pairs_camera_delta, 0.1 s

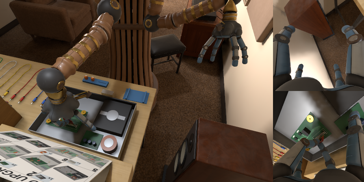R -317 131 745, -15 58 80, -29 75 -60, 0, tips 0 -7 177, 129 0 171, 0 7 178, -115 0 177. L 421 -150 796, -2 96 28, -100 -2 1, 195, tips 0 110 179, 110 0 179, 0 -110 179, -110 0 179. Base. Camera 753, 0 -63 -78

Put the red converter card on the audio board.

R: position x=+1 y=+2 z=+1 rotation rx=-0.2 ry=+0.0 rz=-0.1 thumb thumb_x=+0 thumb_y=+26 thumb_z=-20 index index_x=+1 index_y=+0 index_z=+0 middle middle_x=+0 middle_y=-37 middle_z=-32 ring ring_x=+0 ring_y=+0 ring_z=+0 | L: position x=+0 y=+0 z=+0
